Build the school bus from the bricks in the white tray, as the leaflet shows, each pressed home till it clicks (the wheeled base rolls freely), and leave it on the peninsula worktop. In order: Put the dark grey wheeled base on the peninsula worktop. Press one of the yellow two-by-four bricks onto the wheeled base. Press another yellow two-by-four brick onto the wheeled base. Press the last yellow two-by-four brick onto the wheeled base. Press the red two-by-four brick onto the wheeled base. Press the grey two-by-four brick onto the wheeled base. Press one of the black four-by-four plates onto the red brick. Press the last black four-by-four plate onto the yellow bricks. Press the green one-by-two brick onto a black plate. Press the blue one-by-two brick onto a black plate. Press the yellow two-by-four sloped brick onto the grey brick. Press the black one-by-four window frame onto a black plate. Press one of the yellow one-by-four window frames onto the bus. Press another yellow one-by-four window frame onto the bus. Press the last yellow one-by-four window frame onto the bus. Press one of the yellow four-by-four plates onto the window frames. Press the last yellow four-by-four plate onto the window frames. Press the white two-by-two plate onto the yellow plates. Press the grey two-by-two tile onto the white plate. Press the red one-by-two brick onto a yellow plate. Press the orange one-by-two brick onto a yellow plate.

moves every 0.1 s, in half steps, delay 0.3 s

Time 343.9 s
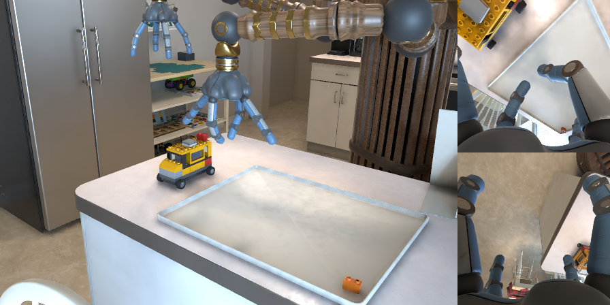C520 R433551672500600500537500407195t500390679i609500679m500609679r391500679e501496751 L497590531499600499560501580026t500523679i646500658m500477679r354500658e598511496

L555502405501496498500e553506484
L555500405e551504488
L555498405e545508489
L555498405498498499500e544508491
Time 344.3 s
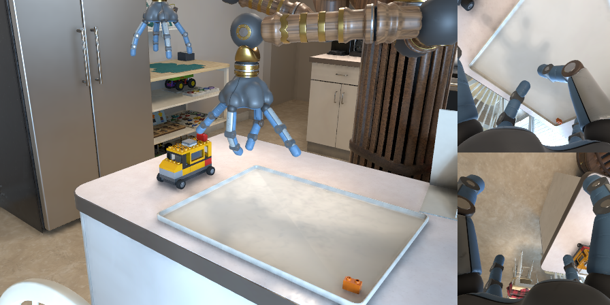C520 R433551672500600500537500407195t500390679i609500679m500609679r391500679e501496751 L510590506499600499558501581026t500523679i646500658m500477679r354500658e614512490

L555500405500496500500e540508493
L556500407e539508495
L556500407498498499500e529510495
L554498406498496499500e524510496
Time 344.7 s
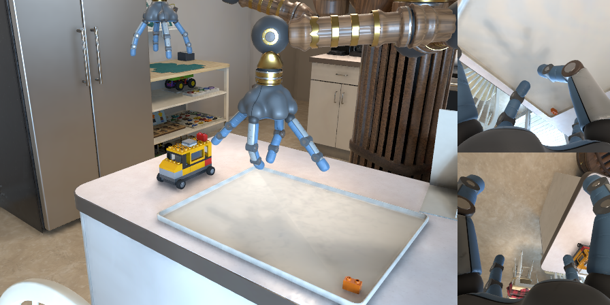C520 R433551672500600500537500407195t500390679i609500679m500609679r391500679e501496751 L522590485500600500557500582026t500523679i646500658m500477679r354500658e627512487

L555498405e523508498
L554498406e516508498
L554498406498498499500e510510499
L554498406498496499500e503508499
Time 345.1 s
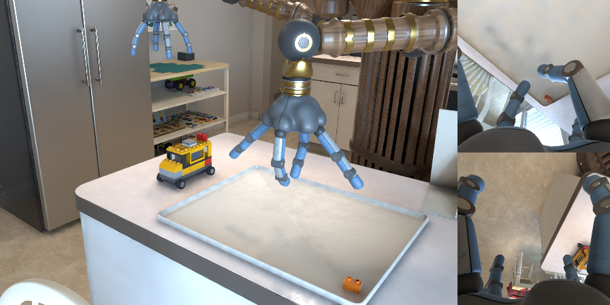C520 R433551672500600500537500407195t500390679i609500679m500609679r391500679e501496751 L534590463500600500555500584026t500523679i646500658m500477679r354500658e636514486

L556500407e498510499
L554500409497496501500e492512497
L550506416e485514497
L541514429498498499500
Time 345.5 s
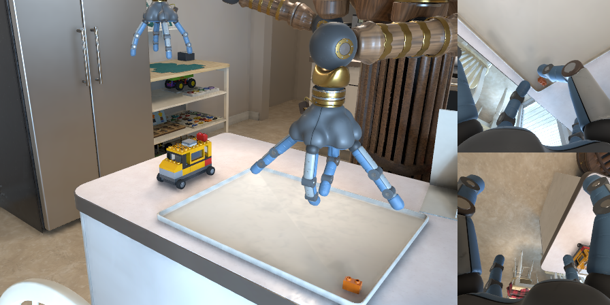C520 R433551672500600500537500407195t500390679i609500679m500609679r391500679e501496751 L546591441500600501553499585026t500523679i646500658m500477679r354500658e641516486

L529528452
L514544478
L504554498
L499556504
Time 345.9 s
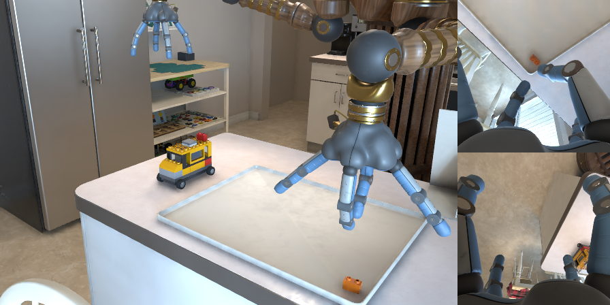C520 R433551672500600500537500407195t500390679i609500679m500609679r391500679e501496751 L555592424500600501552499585026t500523679i646500658m500477679r354500658e640519485

L499552504e490530501
L501546503e486524500
L501532503e487516501
hold
